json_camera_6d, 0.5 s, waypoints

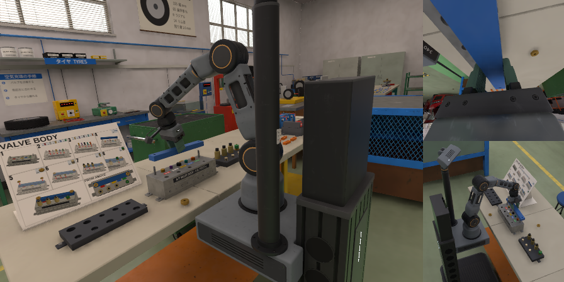R -145 27 1003, 27 85 46, -75 -12 65, 35. Base. Camera 1262, -7 -97 -24
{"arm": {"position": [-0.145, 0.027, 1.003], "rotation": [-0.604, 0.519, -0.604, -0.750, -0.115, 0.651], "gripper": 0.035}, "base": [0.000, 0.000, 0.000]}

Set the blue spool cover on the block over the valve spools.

{"arm": {"position": [-0.150, 0.040, 0.989], "rotation": [-0.610, 0.517, -0.600, -0.744, -0.115, 0.658], "gripper": 0.000}, "base": [0.000, 0.000, 0.000]}
